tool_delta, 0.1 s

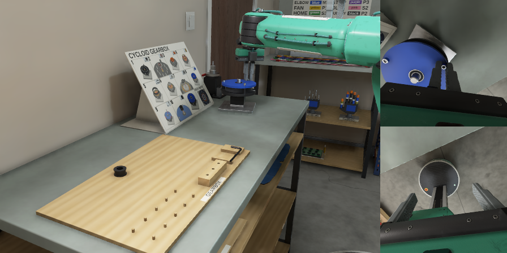R 500 25 1220, -1 100 -1, 62 1 78, 110. L 247 280 1416, -1 100 1, 98 1 18, 9. Base. Camera 403, 0 33 94, 100 0 0

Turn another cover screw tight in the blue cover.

R500500500 L500501500500500520491 B500500500
